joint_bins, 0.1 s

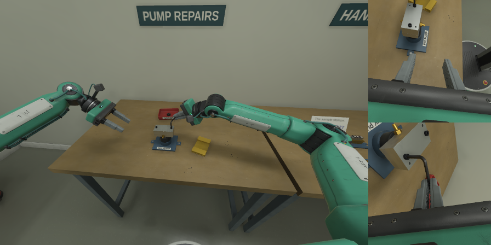R joints 78 41 -75 111 -112 44 -75, 637 -18 968, 48 70 -53, 25 47 85, 4. L joints 81 57 -71 96 -50 78 -64, 575 212 984, -14 -75 -65, -98 19 -1, 50. Torso joints 517. Camera 141 -7 1320, 78 -7 -62, -9 -100 0

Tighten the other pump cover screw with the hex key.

127 127 129 133 112 136 147 0 128 128 128 128 128 128 128 116 127
